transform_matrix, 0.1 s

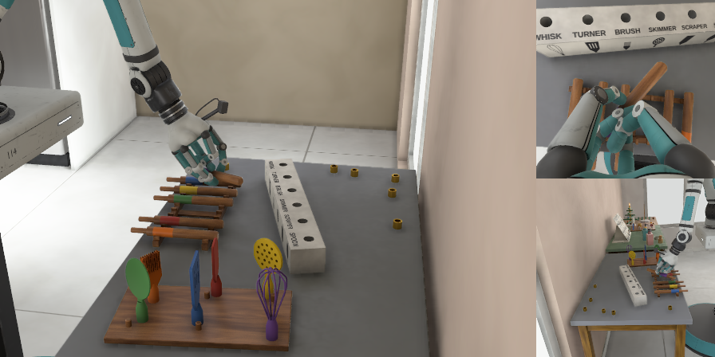R 429 285 90, 54 2 -84, -54 -75 -37, 15, tips 0 -11 142, -20 7 93, 10 16 152, -8 15 151, 13 4 121. Base. Camera 851 -982 669, -21 89 -41, 97 23 0
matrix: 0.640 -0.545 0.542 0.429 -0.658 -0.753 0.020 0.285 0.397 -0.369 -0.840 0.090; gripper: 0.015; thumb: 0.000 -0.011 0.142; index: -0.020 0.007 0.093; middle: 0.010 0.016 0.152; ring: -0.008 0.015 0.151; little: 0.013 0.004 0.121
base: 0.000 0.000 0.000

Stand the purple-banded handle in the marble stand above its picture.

matrix: 0.531 -0.620 0.578 0.436 -0.769 -0.639 0.021 0.295 0.357 -0.455 -0.816 0.096; gripper: 0.000; thumb: 0.000 -0.001 0.136; middle: 0.008 0.007 0.148; ring: -0.007 0.008 0.148; little: 0.015 0.005 0.119
